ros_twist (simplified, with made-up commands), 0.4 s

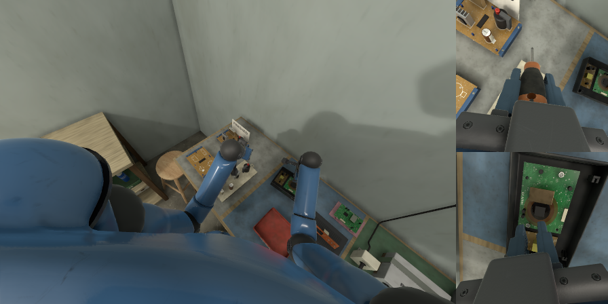R 530 -219 879, 14 -9 -99, -99 6 -14, 17. L 517 71 1023, 59 -14 -79, -17 -99 5, 33. Base. Camera 99 22 1622, 54 17 -83, 30 -95 0

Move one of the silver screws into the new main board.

right_twist: {linear: {x: 0.056, y: 0.042, z: -0.031}, angular: {x: 0.24, y: 0.27, z: -0.73}}
right_gripper: {position: 0.017}
left_twist: {linear: {x: 0.018, y: 0.149, z: 0.010}, angular: {x: 0.06, y: -0.22, z: -0.01}}
left_gripper: {position: 0.023}
cmd_vel: {linear: {x: 0.000, y: 0.000}, angular: {z: 0.000}}
